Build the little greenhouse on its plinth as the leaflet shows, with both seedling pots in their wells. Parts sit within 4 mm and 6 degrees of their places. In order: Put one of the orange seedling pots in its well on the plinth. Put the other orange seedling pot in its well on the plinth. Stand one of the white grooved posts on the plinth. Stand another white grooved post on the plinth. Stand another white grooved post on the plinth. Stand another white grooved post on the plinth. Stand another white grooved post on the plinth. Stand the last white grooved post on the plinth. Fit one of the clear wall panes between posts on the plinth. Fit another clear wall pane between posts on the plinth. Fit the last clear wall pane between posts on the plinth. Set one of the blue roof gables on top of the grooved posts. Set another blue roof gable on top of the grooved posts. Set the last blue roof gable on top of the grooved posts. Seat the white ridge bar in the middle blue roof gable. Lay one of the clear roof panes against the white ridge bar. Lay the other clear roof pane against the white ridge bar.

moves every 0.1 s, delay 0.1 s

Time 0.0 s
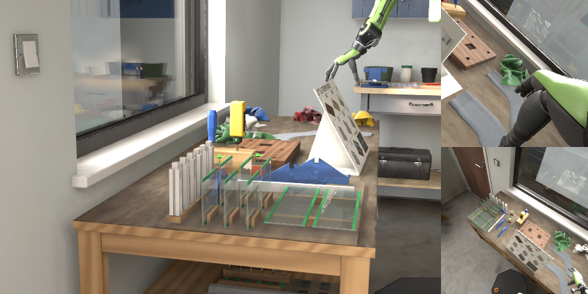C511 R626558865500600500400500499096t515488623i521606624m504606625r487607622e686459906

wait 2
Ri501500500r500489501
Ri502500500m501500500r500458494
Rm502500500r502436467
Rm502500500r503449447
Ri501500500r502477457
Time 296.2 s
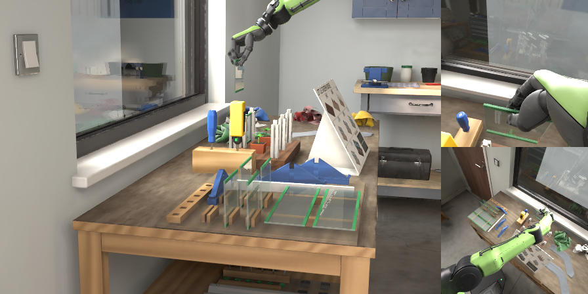C511 R518533764482590460407498537000t515538624i524552626m507554625r490538561e613461754

hold
hold
R501502500
R501508500e500509500
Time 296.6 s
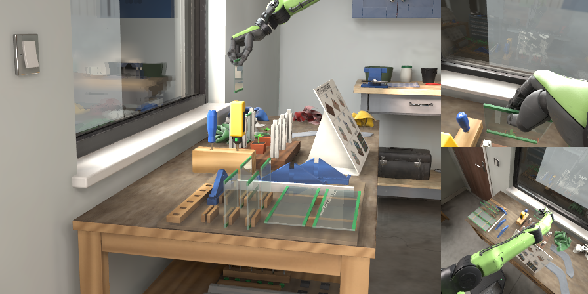C511 R518533764482590460407498537000t515538624i524552626m507554625r490538561e613462754

R500516500e500516500
R500523500e501522501
R500527500e501524501
R500527500e501524501
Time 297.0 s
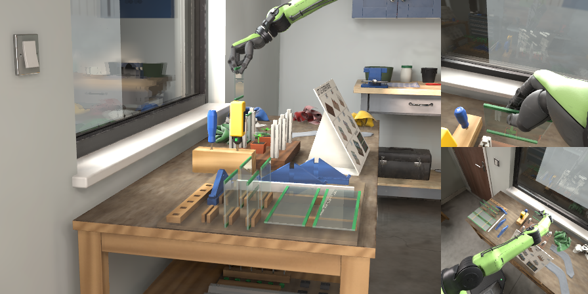C511 R518542764482590460407497537000t515538624i524552626m507554625r490538561e613470754

R499524500e501523501
R499520500e500522500
R499513500e499518499
hold
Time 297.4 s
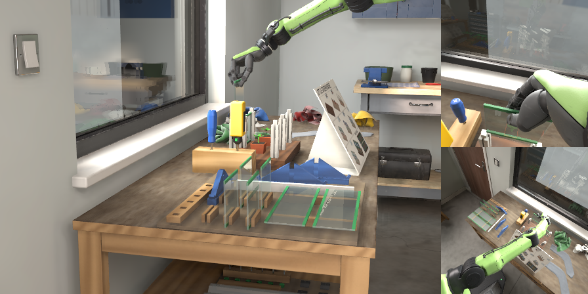C511 R518551764482590460407497537000t515538624i524552626m507554625r490538561e613480754

R500500500
hold
hold
hold
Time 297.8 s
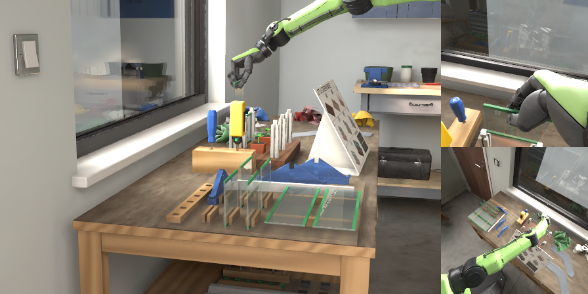C511 R518551764482590460407497537000t515538624i524552626m507554625r490538561e613480754

R501503500
R501505500500501501500
R501504500
hold
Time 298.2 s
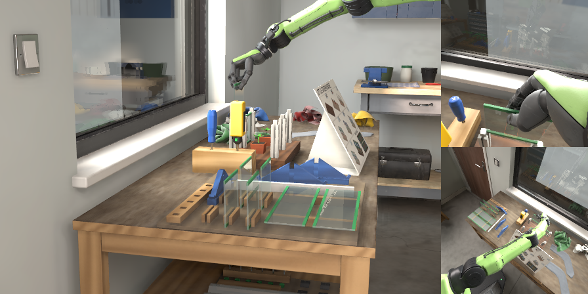C511 R518553764481590461407497537000t515538624i524552626m507554625r490538561e613481754

hold
hold
R500502500
R500507500e500508500
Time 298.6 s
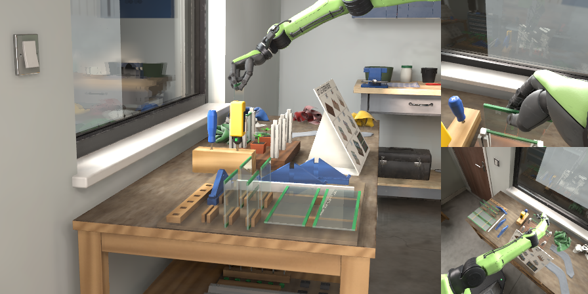C511 R518553764481590461407497537000t515538624i524552626m507554625r490538561e613481754

R500512500e500513500
R500513500e500513500
R500508500e500508500
hold
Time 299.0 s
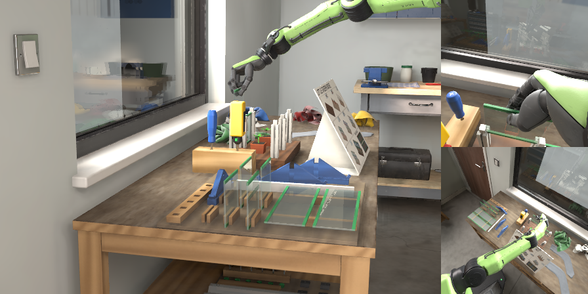C511 R518558764481590461407497537000t515538624i524552626m507554625r490538561e613485754

hold
hold
hold
hold
